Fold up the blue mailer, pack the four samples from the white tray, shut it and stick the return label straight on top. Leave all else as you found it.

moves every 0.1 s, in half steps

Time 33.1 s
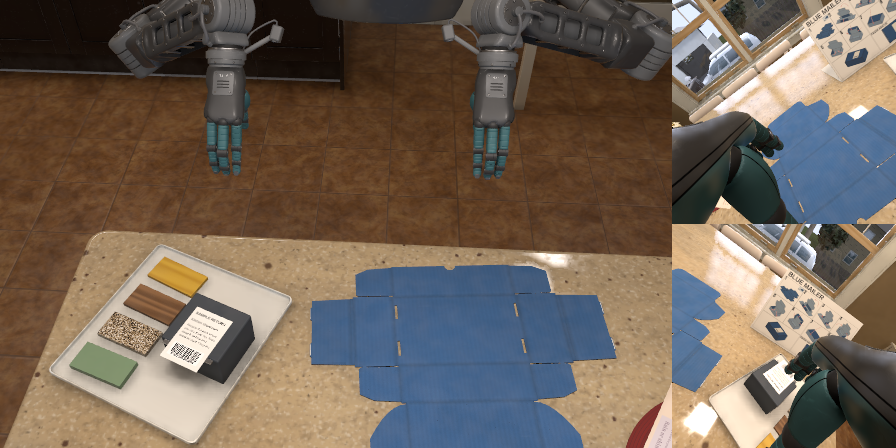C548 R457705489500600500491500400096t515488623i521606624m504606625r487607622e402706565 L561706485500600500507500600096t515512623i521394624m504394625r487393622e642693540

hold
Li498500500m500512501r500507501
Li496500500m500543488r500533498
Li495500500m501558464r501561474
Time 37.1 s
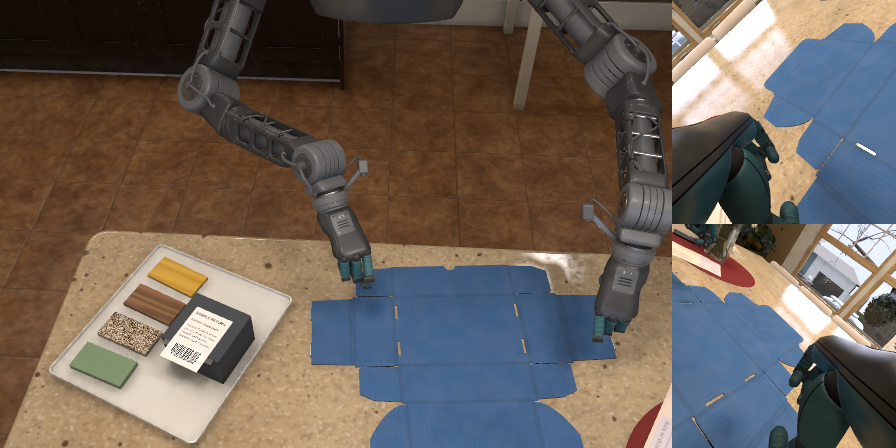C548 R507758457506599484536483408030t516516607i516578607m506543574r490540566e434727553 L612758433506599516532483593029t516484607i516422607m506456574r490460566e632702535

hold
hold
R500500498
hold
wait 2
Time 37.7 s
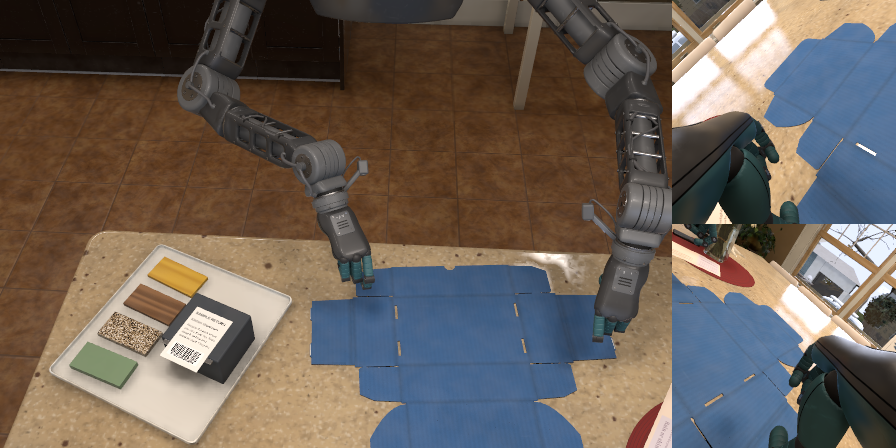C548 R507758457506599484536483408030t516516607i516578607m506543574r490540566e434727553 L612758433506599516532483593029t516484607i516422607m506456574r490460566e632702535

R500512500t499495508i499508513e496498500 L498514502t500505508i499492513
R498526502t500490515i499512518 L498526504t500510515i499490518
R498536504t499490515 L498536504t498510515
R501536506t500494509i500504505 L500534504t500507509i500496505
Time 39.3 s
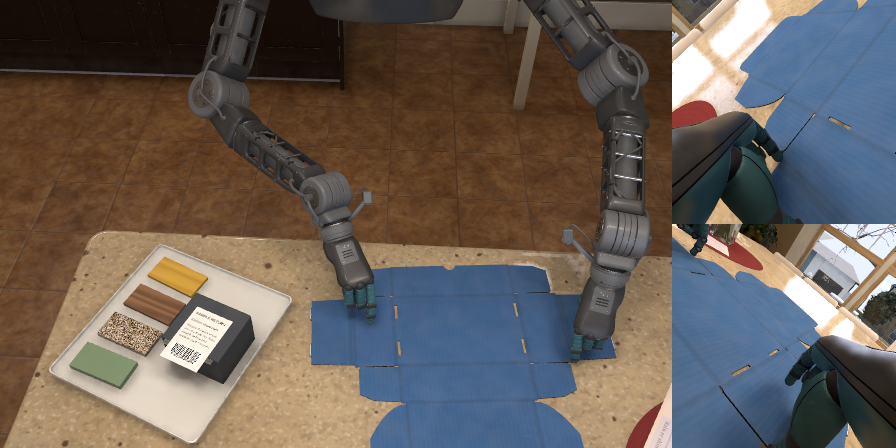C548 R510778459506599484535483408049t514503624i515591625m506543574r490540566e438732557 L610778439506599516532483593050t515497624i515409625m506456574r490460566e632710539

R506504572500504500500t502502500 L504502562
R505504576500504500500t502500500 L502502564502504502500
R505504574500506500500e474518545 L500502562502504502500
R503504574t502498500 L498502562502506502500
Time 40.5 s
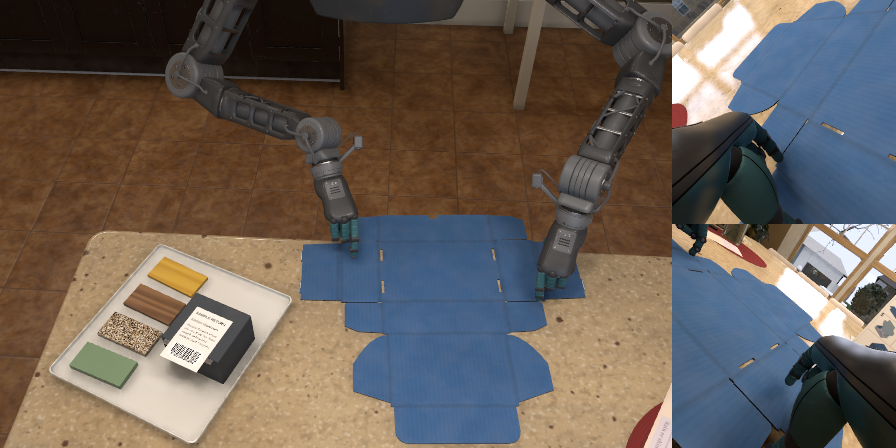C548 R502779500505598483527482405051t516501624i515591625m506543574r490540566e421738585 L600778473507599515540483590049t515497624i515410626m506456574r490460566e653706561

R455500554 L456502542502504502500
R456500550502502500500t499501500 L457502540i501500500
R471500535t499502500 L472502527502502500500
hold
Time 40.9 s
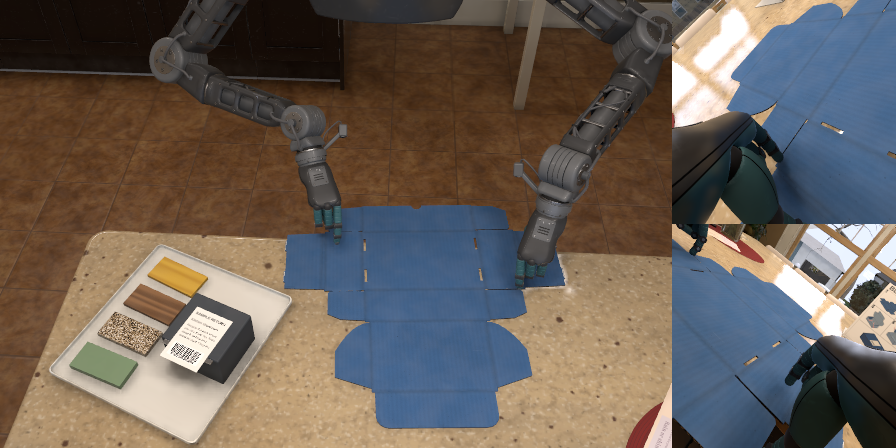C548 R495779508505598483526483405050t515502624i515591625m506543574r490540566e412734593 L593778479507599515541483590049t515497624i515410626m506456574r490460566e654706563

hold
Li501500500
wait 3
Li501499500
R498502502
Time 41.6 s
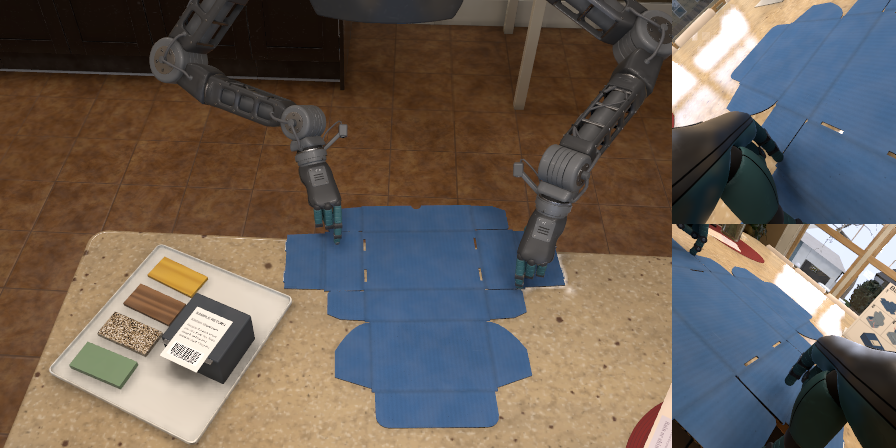C548 R495779508505599484526483405049t515503624i515591625m506543574r490540566e412734593 L593778479507599515541483590049t515497624i515410625m506456574r490460566e654707563

hold
hold
hold
R501500508500504500500 L498502498500504500500
R502500518500506500500 L496502498500506500500
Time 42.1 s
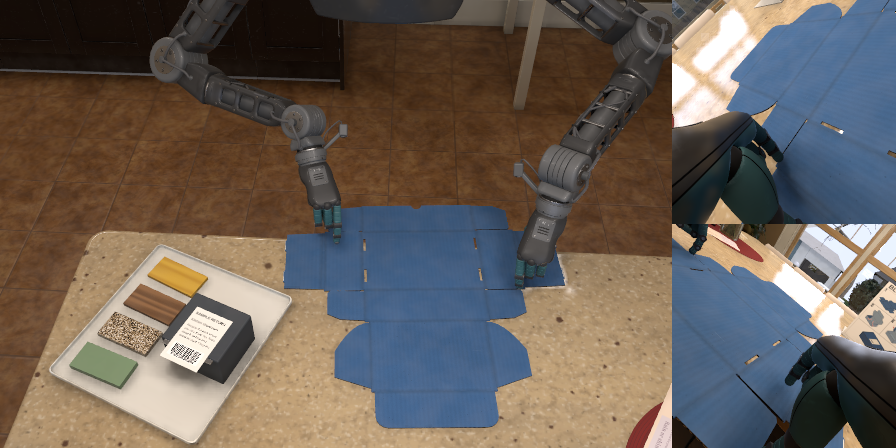C548 R495779509505599484525483405049t515503624i515591625m506543574r490540566e412734593 L593778479507599515542483589049t515497624i515410625m506456574r490460566e654707563

R504500524500508500500 L494502499502508500500
R504498524500508500500 L494502499502508500500
R504500522500508500500 L492502499500508500500
R504500520498506500500 L492502499500508500500i502498500
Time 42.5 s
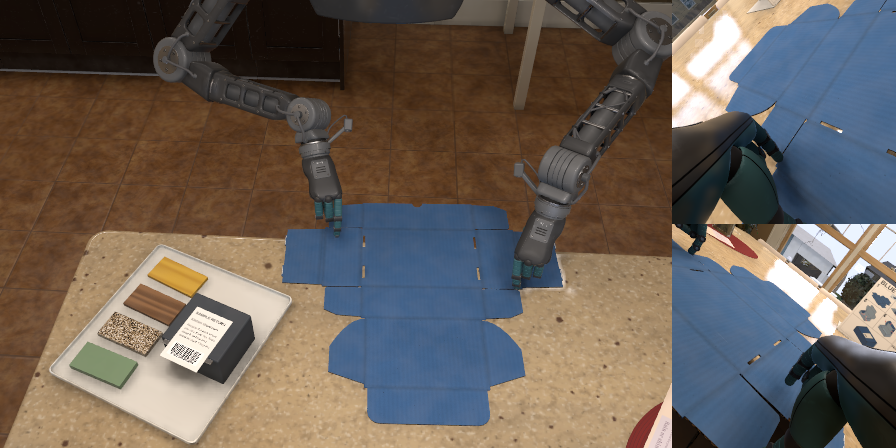C548 R496779514504598483520483403049t514503624i515591625m506543574r490540566e413736597 L592778479508599515546483587049t515497624i515410625m506456574r490460566e653707562

R501500514t501500500
hold
hold
hold
R500488500t501502499i500496496 L492476501500506500500
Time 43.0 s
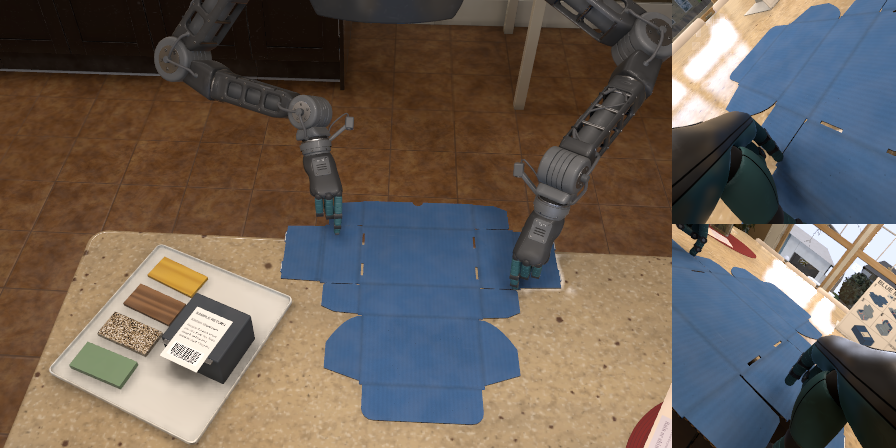C548 R496779515504598482519482403050t514502624i515591625m506543574r490540566e413736598 L591778478508599515547483586050t515497624i515409625m506456574r490460566e653707562

R500472500t502509493i501488482 L484452503500512502500
R502462500t501513484i501489483 L470456503498524504500
R508464501498502500500t500510484i500498492 L456482504498532504500i499501500
R521476508494502501500t499502492i500499497 L446502505498538504500
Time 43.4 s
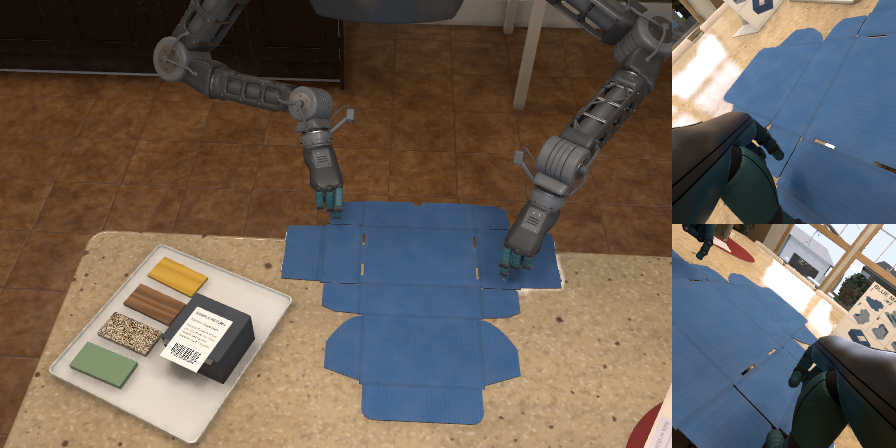C548 R497773515504598482519482403031t516515610i516579609m506543574r490540566e413736597 L586772479508599513560485579050t515497624i516408625m506456574r490460566e653706560

R535490513490502499500t500501498i501497498 L444506507498540504500
R546502518486502497500t500506498i501492497m500500499r500500499 L448506507496540504500
R548508518484502497500t500504498i500497499m501500500 L446506507497538506500e478510478
R546510518484502497500t500499499i499502500m500500501r500500501e533524515 L444508507497538506500
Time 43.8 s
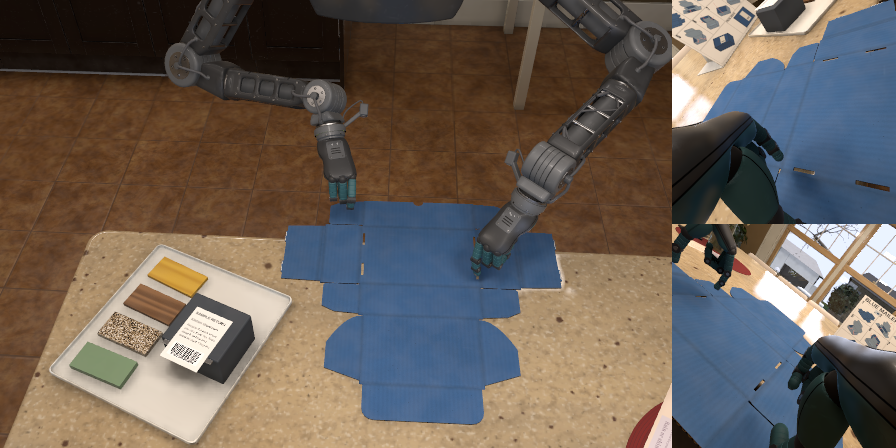C548 R504772518504596473517473405024t516519607i517574607m506543573r490540565e419740600 L575773480508599509579488560050t515497624i515409625m506456574r490460566e648709556

R548510516486502497500i499504501r500500501e535524513 L446506505498538504500
R548510516486502497500e537524515 L446506505498538504500
R550510518486502497500i500501500e540522517 L446506507497538506500
R548512518484504497500e540520517 L447508509497540506500
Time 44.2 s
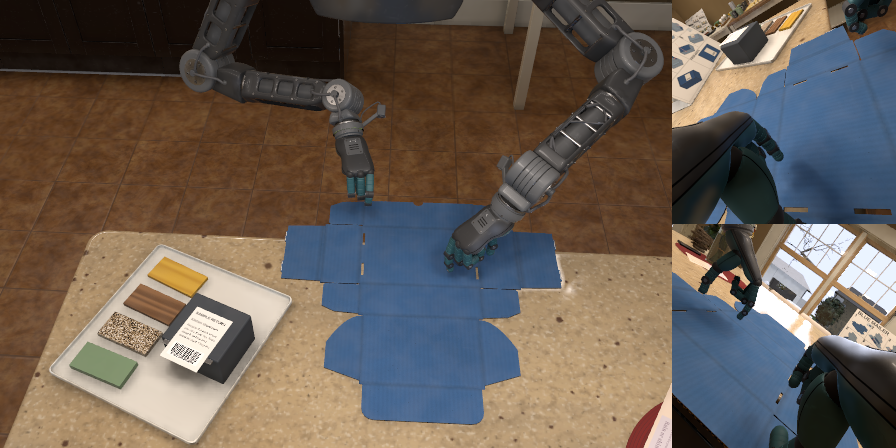C548 R514774521506593464515463408029t516516607i516578608m506543574r490540566e426745603 L564774481507600505593492537050t515497624i515409625m506456574r490460566e642712551

R548510518484504497500 L446506507496540504500
R548510516484502497500 L446506505498538504500
R546510516486502497500 L446508505498538504500
R548510518486502497500 L450512506498536504500
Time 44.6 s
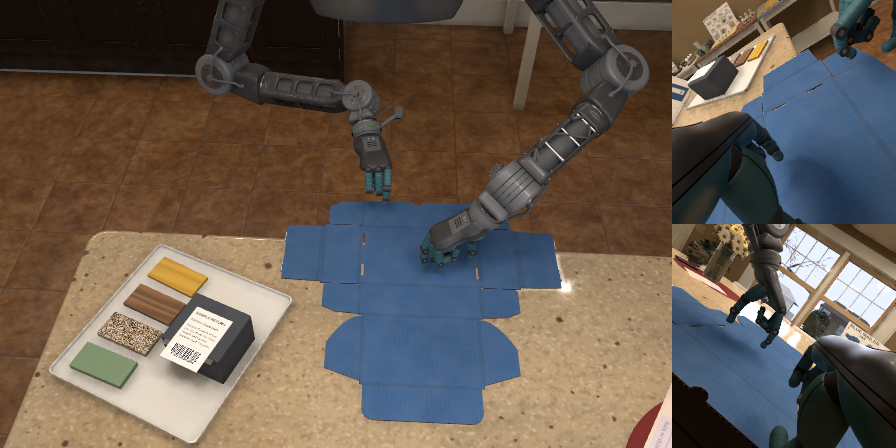C548 R523776524506588453512453413029t516516607i516578607m506543574r490540566e434749606 L553776482504600502599496511050t515497624i515409625m506456574r490460566e635716546

R548510518486502497500 L454518506496534504500
R548510516484502499500 L470530505498522504500
R544510516486502499500 L488536501
R529506511490502499500 L500526500
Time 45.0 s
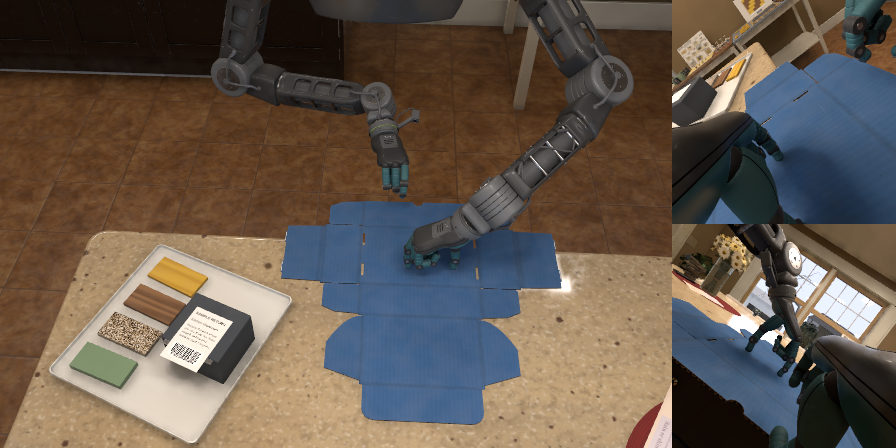C548 R533777527506583444510444418029t516516607i516578607m506543574r490540566e442752609 L546780483501600500600499494049t515497624i516410625m506456574r490460566e628719543

L504518502i499500500
hold
R498500500 Li498501500
hold
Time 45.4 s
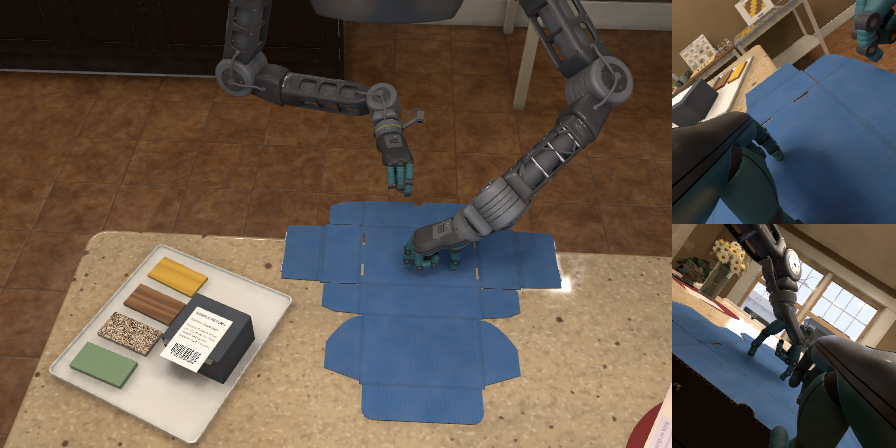C548 R535778527507582443510442419029t516516607i516578607m506543574r490540566e443752609 L546780482500600500600500494050t515498624i516409625m506456574r490460566e628719543

R500516496 Lt500498500
R499546488e501502486 Lt500498501
R500544474502502500500 Li498500501
R498508460506504499500
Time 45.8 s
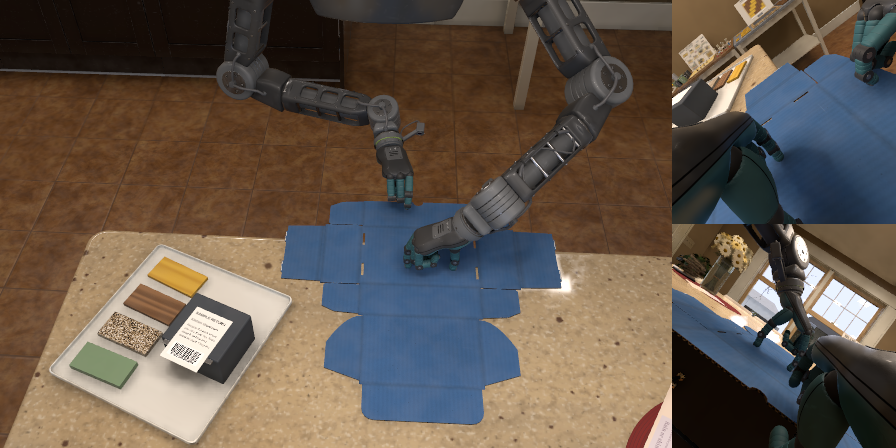C548 R535784524506582443509443418029t516516607i516578607m506543574r490540566e444752607 L546780483500600500600500494050t515498625i516410626m506456574r490460566e628719543

R498462454514508501500
R494438460522514502500 L502518502t500499500i498501500
R495432462530518501500 Lt500490500i499510500m500500499r500500499
R494442456532520499500e563506466 Lt501479499i502521499m500500497r500500497
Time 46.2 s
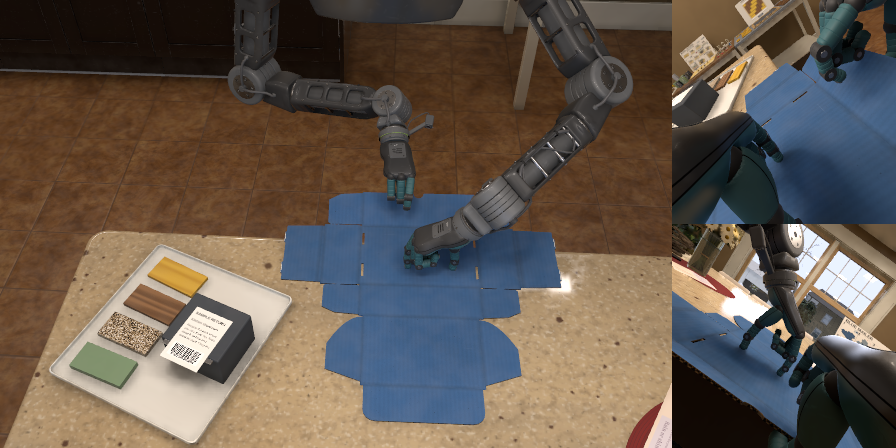C548 R534774517501590457501457410031t516514608i516578607m506543574r490540566e451754603 L546780482500600500600500494049t515498625i514410626m506456573r490460565e628719543

R493456446534522499500t500502499e568502456 Lt502470498i503529497
R491468441534522499500t501503499e570498450 Lt501476498i502524498m500500497r500500497
R488482439534522497500 Lt500493500i501508500m500500497r500500497
R484496437532524497500t501503498 Lt499504501i499491502m500500497
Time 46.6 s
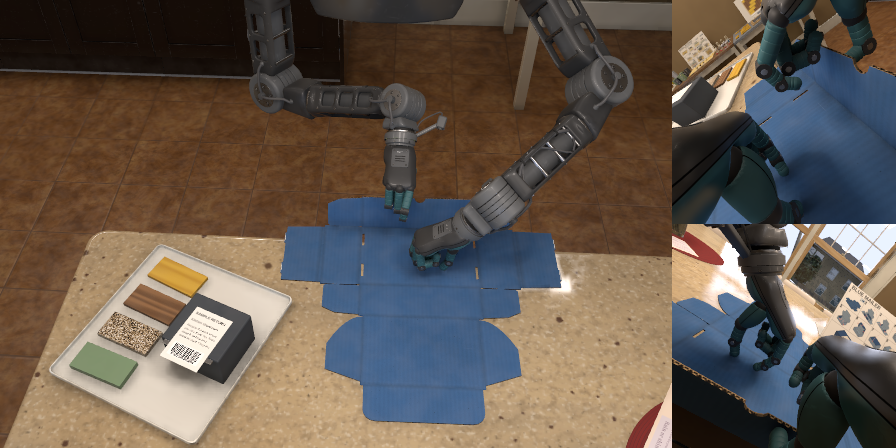C548 R532769506498598479486479403030t516516607i516578607m506543574r490540566e464754595 L546780482501600500600499494018t516478624i516433624m506456569r490460561e628719543

R478510438530526495500e549488441 Lt499509501i499487502m500500497r500500497
R477524440526526496500t500502499e520482430 Lt499512501i499484502m500500497
R472526456520516496500t499501499e484484435 Lt500513501i499482502m500500497r500499498
R471516485510498499500e457492464 Lt500512500i499481501m500499499
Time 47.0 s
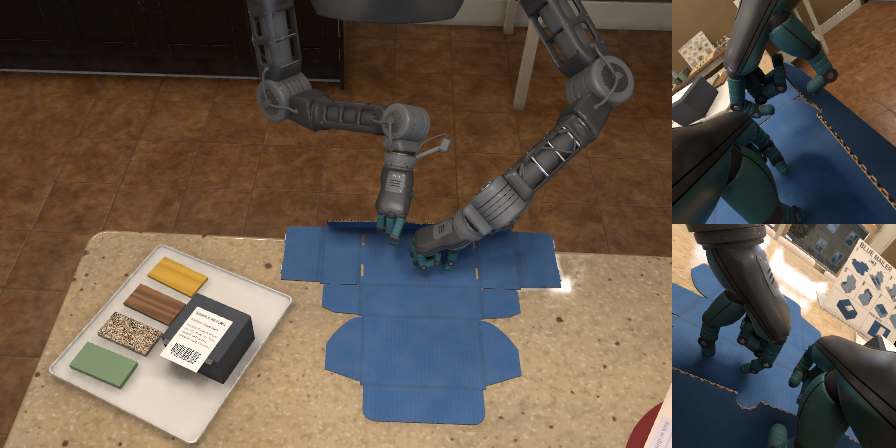C548 R528773496499600495473495404028t517517606i516578607m506543574r490540566e470751583 L546780482501600500600499494027t516486625i517431625m506456566r490459558e628719543

R469506515502480500500e442502497 Lt500509500m500500501r500499501
R471498533498468500500t498500500 Lt499507500i498481501m500500503r500500502
R471494539496462500500 Lm500501503r500500503
R472492541496460502500 Lt500504500i499483501m500500503r500501503
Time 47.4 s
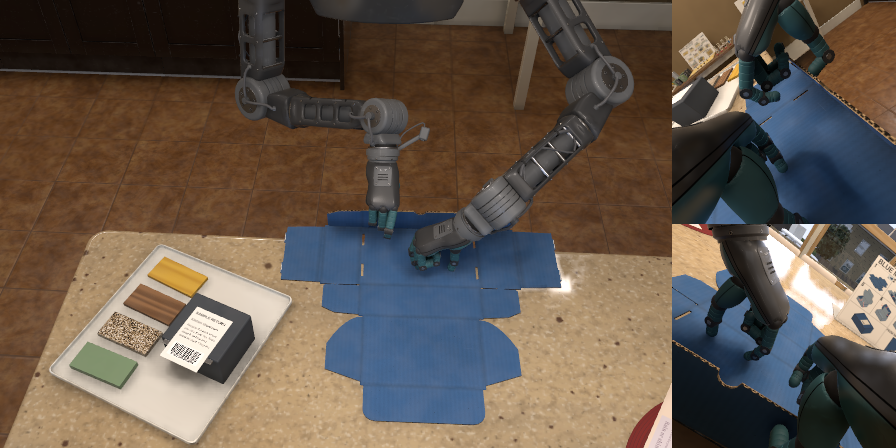C548 R523772502500600494495494400029t516517607i516578607m506543574r490540566e457751584 L547780482501600500600499494036t515493625i516427625m506457569r490459561e628719543

R472496541496462500500t499500500 Lm500500503
R470504541498462500500e431496540 Lr500500502
R468510541498460500500 Lm500500502r500500502
R468512541498460500500t500499500
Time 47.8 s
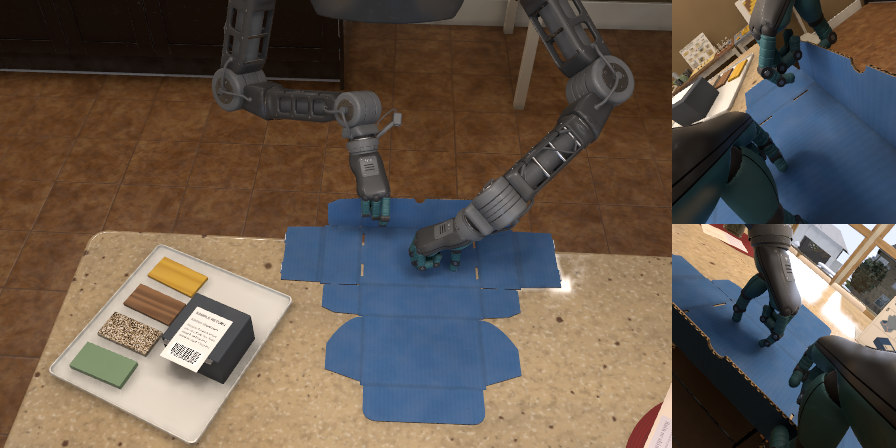C548 R518772510502600492522492403029t515517607i516578607m506543574r490540566e444750591 L547780482501600500600499494038t515494625i516427625m506456571r490459564e628719543

R468512541496460498500 Li499484501m500500501
R468512541496460498500 Lt500501500
R473510533498470498500 Lm500500501
R484504518500484500500 Lr500500501
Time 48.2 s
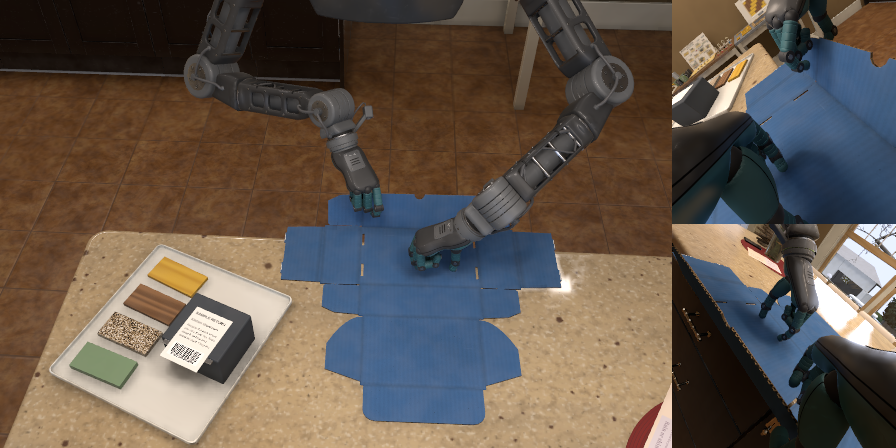C548 R513774516505599490544489411029t515516607i516578607m506543574r490540566e428745596 L547780482500600500600500494039t515495625i516427625m506456572r490459564e628719543

R495502507 Lt500501500
hold
hold
Lt500502499i499480500m500500502r500500501
Li498477500
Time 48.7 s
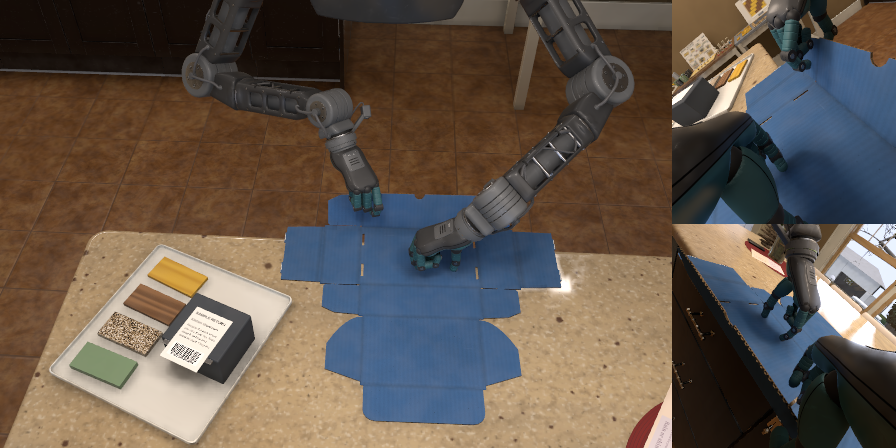C548 R513774516505599491545490411029t515516607i516578607m506543575r490540566e427745596 L547780482500600500600500494040t515496625i516426625m506456573r490459565e628719543

Lt500501500i498474499m500500501
R494500505 Li498474498
Li499477497
Li500487498
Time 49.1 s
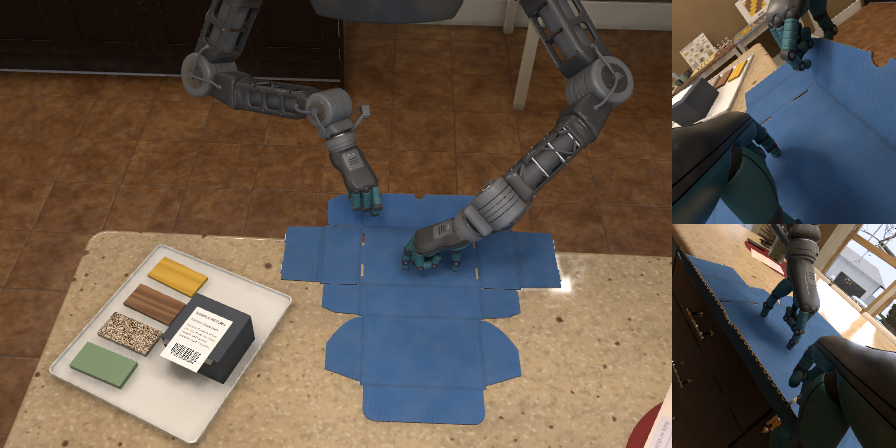C548 R512774517504599491545490411029t515516607i516578607m506543574r490540566e427745596 L546781482501600500600499494057t515500624i514398624m506456574r490459566e628719543

Li500507501
Lt501495500i501513502
R496502502500498498500 Li501514502
R468504503496486496500 Lt501494500i501515502
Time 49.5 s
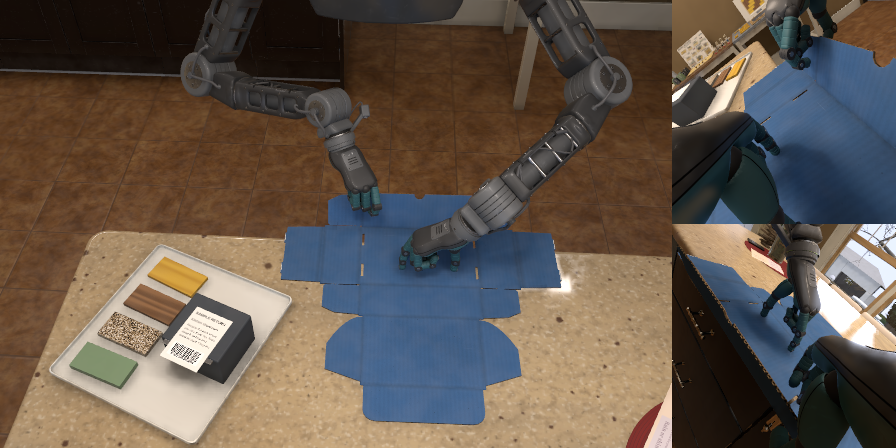C548 R512774517505599490545489411029t515516607i516578607m506543574r490540566e426744596 L546781482502600500600498494057t515501624i514400624m506456574r490459566e628719543

R442504499491472495500 Lt501493501i501515502
R444492475494466497500 Li501515502
R471480446500466500500 Lt501494501i502515502
R506476433507464505500 Lt501493501i502513502
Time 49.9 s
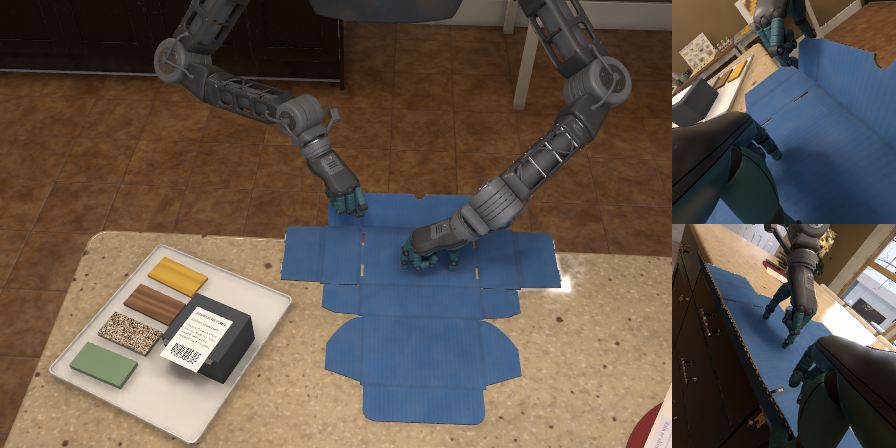C548 R503773512509599489562486423030t516516607i516578607m506543575r490540566e413735592 L545780482501600500600499494053t515499624i514407625m506456574r490459566e628719543

R525482442509462507500 Li502513501
R542486458509460507500 Lt500493500i501513501
R554488473507460507500t500501500 Li501513501
R566490492505460506500
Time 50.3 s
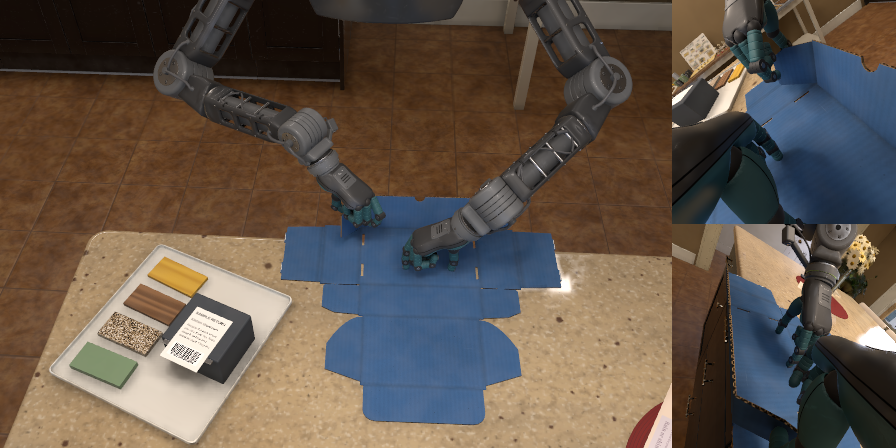C548 R510769502505600496581493442030t515516607i516578607m506543574r490540566e418732574 L545780482500600500600500494050t515497624i515408625m506456574r490459566e628719543

R571492510502460502500 Li501513501
R573500530500464500500
R568510542500468500500 Li502513501
R558520547500478500500t501500499 Li502513501
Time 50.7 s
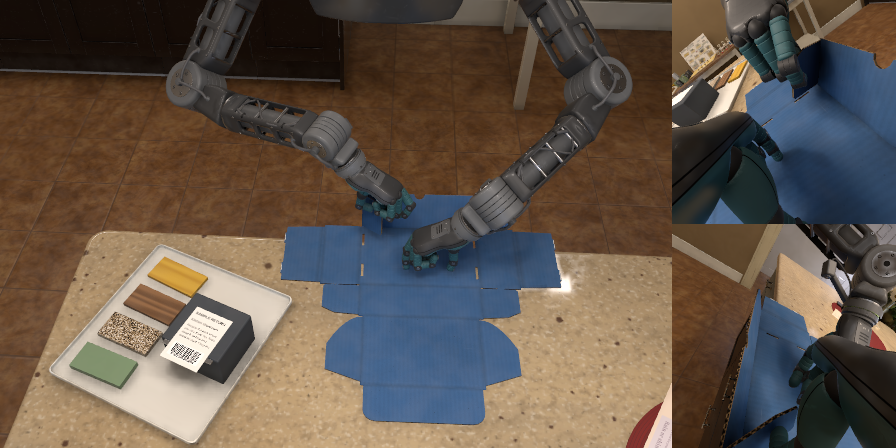C548 R524769507505600498593495465029t515516607i516578607m506543574r490540566e426733566 L545780482500600500600500494049t515496624i515409625m506456574r490459566e628719543

R541520536500488498500
R507498505499496494500 Lt500496501
R470468477497500488500 L507516505
R437444466494500480500 L507504505t500497501i501513500
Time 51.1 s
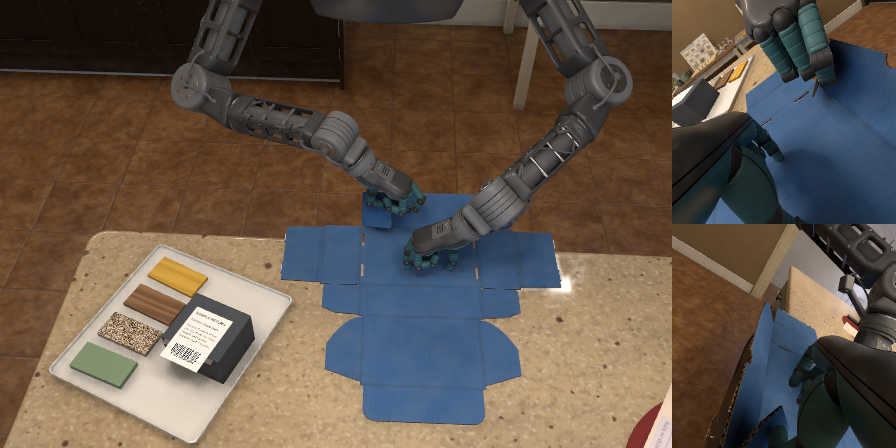C548 R527768508508600497595491470029t516516607i516578607m506543575r490540566e426733566 L545780482500600500600500494047t515495625i515410626m506456574r490459566e628719543

R422440479492500475500 L509492505t500498500i501512500
R409450490491500471500 L512480503t500501500
R401466495491502471500 L514474497t500503499i500498500
R393490498491502471500 L523482492t500504500i499490500
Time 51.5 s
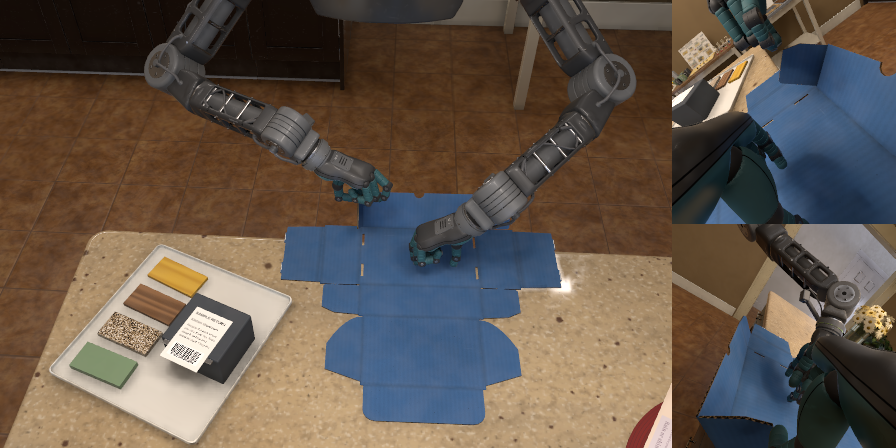C548 R510758505527596491591472471029t516517607i516578607m506543574r490540566e411727576 L547777482502600500600498494041t515494625i516421626m506456574r490459566e630717543

R394512507492500473500 L533494491i499489500
R403540517492500477500 L539502490500498502500
R412556524494500480500 L539504490
R420564527494500482500 L533508491i500499499
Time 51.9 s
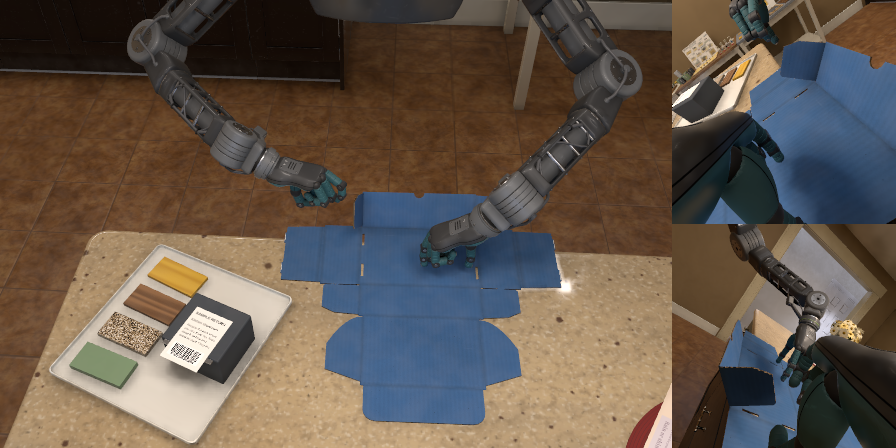C548 R491763507543589486585455473029t516517607i516578607m506543575r490540566e402724593 L554776481501600500600499495049t515497625i515410626m506456574r490459566e633716545

R422566527494500482500 L526512494500500502500
R426568523494500482500 L516518495
R436572520495500484500 L508522497
R463576507497500490500 L502522500
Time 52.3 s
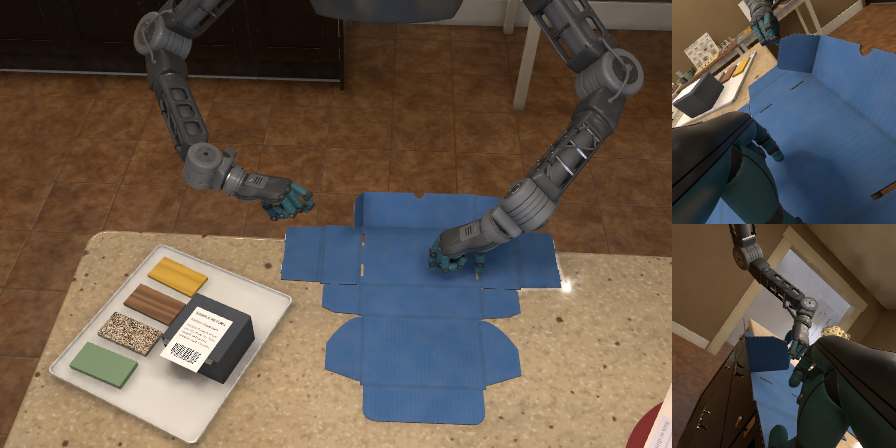C548 R477776512553583483579444475029t516517607i516578607m506543575r490540566e403727604 L558780480500600500600500495049t515497625i515410625m506456574r490459566e633717546

R489574493 L500522500
R522542476500500500500 L502518500t500499499
R539500470
R538456474501498506500e489488469 Lt497498500
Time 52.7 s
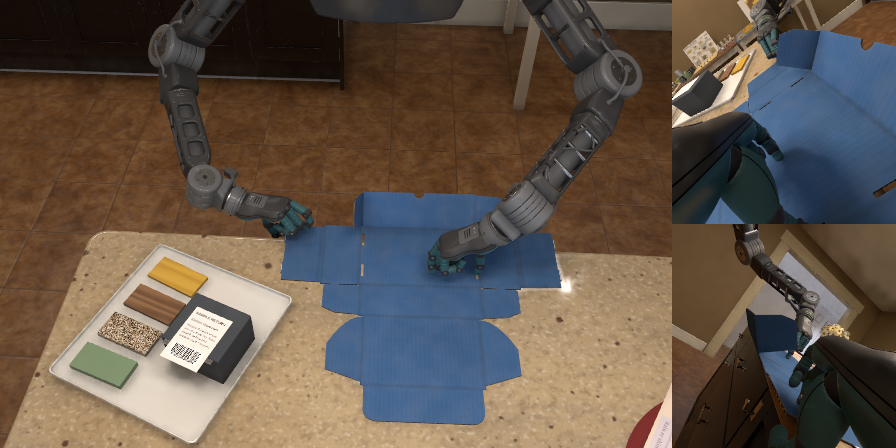C548 R479785508555582483578442475029t516517607i516578607m506543575r490540566e409733601 L558780479500600500600500496050t517498624i515409625m506456574r490459566e633717546

R529428483503496512500 Lt497498500i499500501e502500500
R531408483506494522500
R546402480509492529500t499499500 Lt496498500i499500501
R564406474509490535500
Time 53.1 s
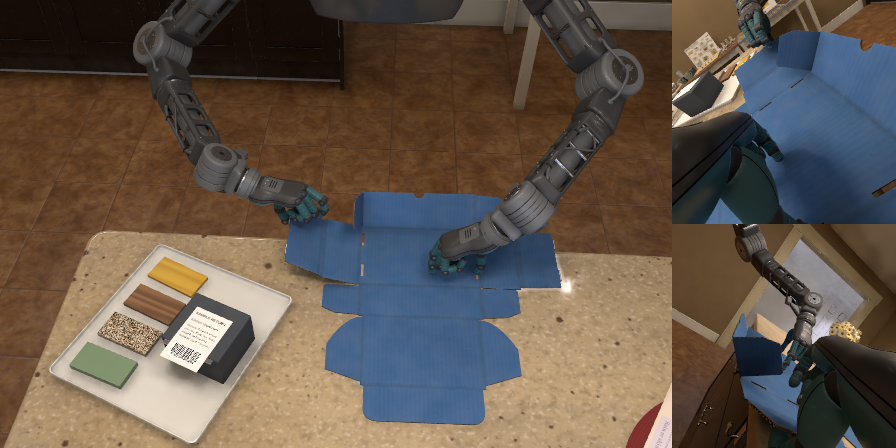C548 R486769505544589488586454477029t516516607i516578607m506543575r490540566e403725592 L558780479499600500600501496050t516498624i515409626m506456574r490459566e633717545

R574420473509488537500 Lt496498500
R588436478509488537500
R595452483509488537500 Lt496497501
R602468491507486535500t500501500 Lt495497501
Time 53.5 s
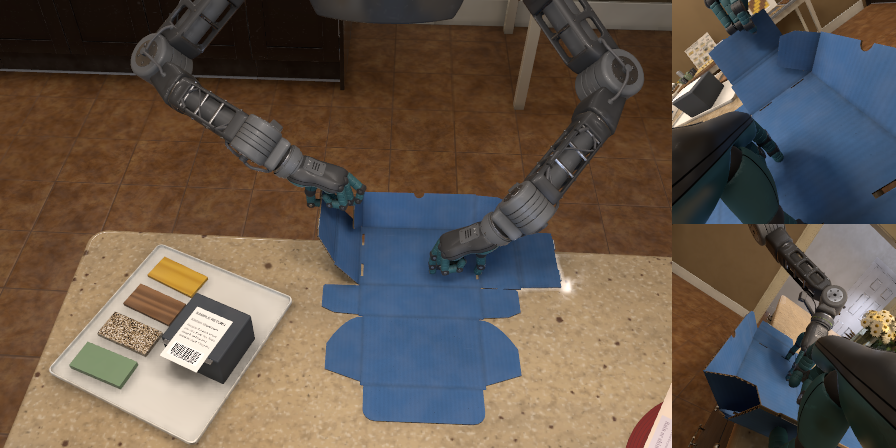C548 R502756500520598496596480482030t516515607i516578607m506543575r490540566e409722571 L558780479499600500600501496050t516498624i515410626m506456574r490459566e633717545

R604484495507486535500
R606504500505486536500 Lt495496500i500499499
R605522503505486536500
R599540505503488532500
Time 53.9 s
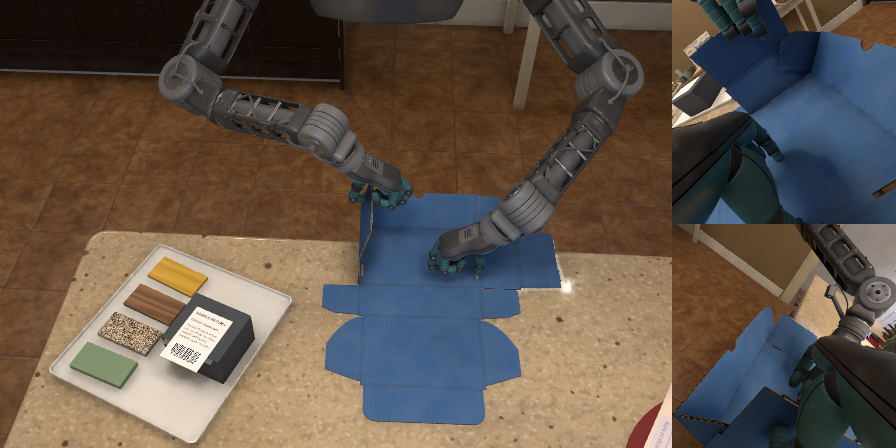C548 R522756500495600501599505491029t516516607i516578607m506543575r490540566e428721551 L558780479500600500600500496050t516498625i515409625m506456574r490459566e633717545

R589550504502490526500 Lt494496500
R564552502502494518500
R536542499501498508500
R488508481500500496500m501498499 Lt493496499
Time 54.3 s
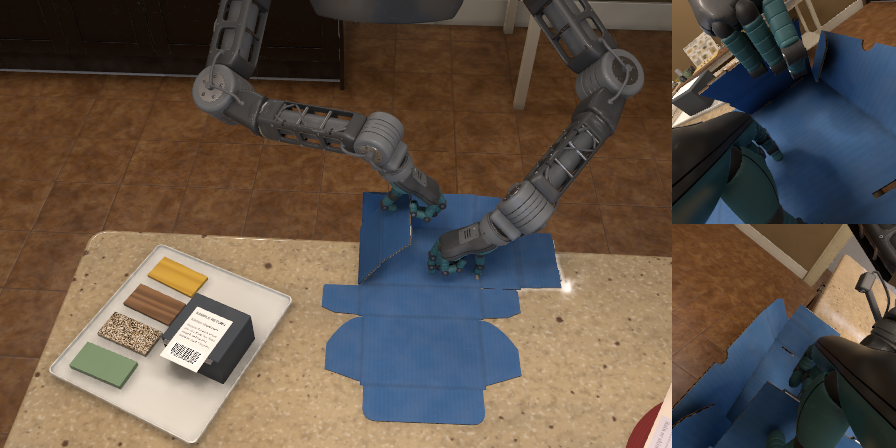C548 R535763499480598501598520496035t517512608i516578607m506545575r490541567e445720543 L558780479500600500600500496050t516498625i515409625m506456574r490459566e633717545

R444476463499502484500t498506498
R410458442498504476500t497506497m501498499r500499499
R400462433499504472500t497504498m500499499r500499500 Lt494497500i501502501
R403474428499506472500r500499501
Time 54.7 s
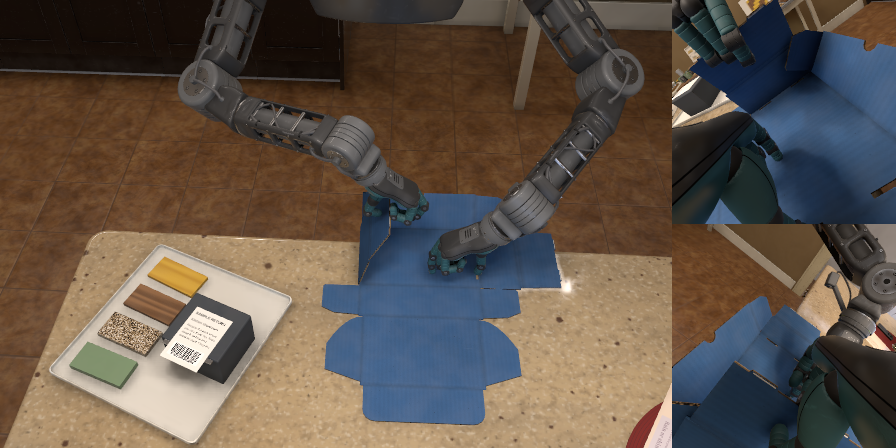C548 R523756490491600500600509495027t516518606i516578607m507543574r490540565e436718545 L558780479500600500600500496050t515498624i515409625m506456574r490459566e633717545

R409482424499508472500m499501500 Li501501501
R412492418498508474500t500499500
R418506413498510474500t501497501
R424522418496514476500
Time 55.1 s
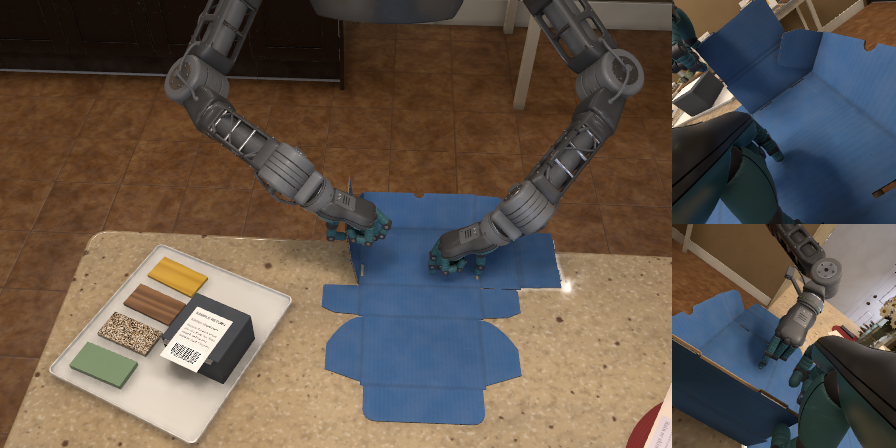C548 R507754473510599499599490490028t515518606i516578607m506544574r490540566e430718548 L558780479499600500600501496050t515497624i515409626m506456574r490459566e633717546

R433536430496518476500 Lt494495500
R446558455494524476500 Li500501500
R458578482494528476500 Lt495496501
R466590501492530477500e485550558
